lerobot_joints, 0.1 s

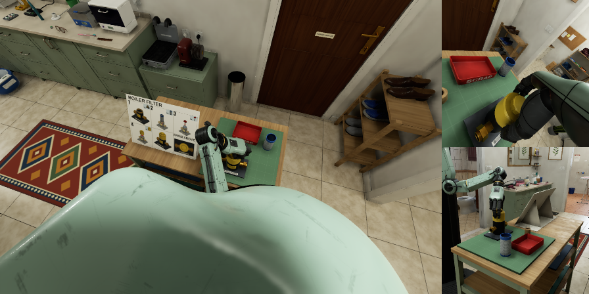R joints -53 4 108 -40 -110 79, 425 254 1015, 0 0 -100, 76 -65 0, 81, tips 20 5 149, 30 106 150, 8 106 150, -14 48 80. Torso joints 837. Camera 80 43 1800, 37 32 -87, 65 -76 0
{"j1.pos": -53.1, "j2.pos": 4.3, "j3.pos": 108.2, "j4.pos": -39.7, "j5.pos": -109.8, "j6.pos": 78.6, "grip.pos": 70, "thumb_x.pos": 19.6, "thumb_y.pos": 5.5, "thumb_z.pos": 149.0, "index_x.pos": 30.3, "index_y.pos": 105.8, "index_z.pos": 149.9, "middle_x.pos": 7.9, "middle_y.pos": 105.6, "middle_z.pos": 149.9, "ring_x.pos": -13.5, "ring_y.pos": 48.5, "ring_z.pos": 79.9, "t1.pos": 837.5}

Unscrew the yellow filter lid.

{"j1.pos": -53.1, "j2.pos": 4.5, "j3.pos": 107.5, "j4.pos": -39.7, "j5.pos": -109.9, "j6.pos": 79.3, "grip.pos": 58, "thumb_x.pos": 19.6, "thumb_y.pos": 14.5, "thumb_z.pos": 148.9, "index_x.pos": 30.3, "index_y.pos": 100.8, "index_z.pos": 149.9, "middle_x.pos": 7.9, "middle_y.pos": 100.6, "middle_z.pos": 149.8, "ring_x.pos": -13.3, "ring_y.pos": 48.5, "ring_z.pos": 80.5, "t1.pos": 837.5}
